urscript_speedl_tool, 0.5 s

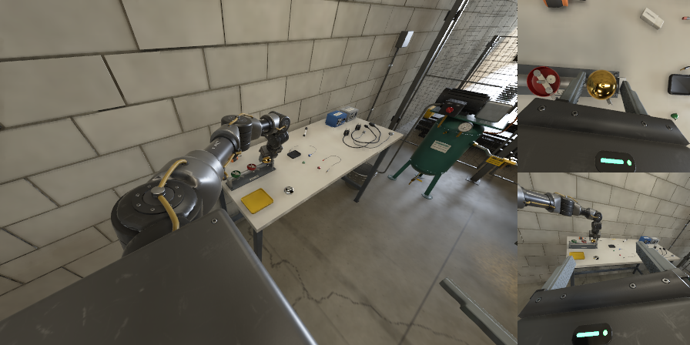R 321 255 92, -30 7 95, 87 -40 30, 110. L 41 574 783, -22 87 45, 89 -1 46, 63. Camera 661, 0 66 75, 100 0 0

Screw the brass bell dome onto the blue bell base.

speedl(in_tool([0.000, 0.000, 0.001, 0.00, 0.00, 0.00]), a=5) # right
rq_move(0) # right
speedl(in_tool([0.000, 0.001, 0.001, -0.71, -0.01, 1.22]), a=5) # left
rq_move(137) # left
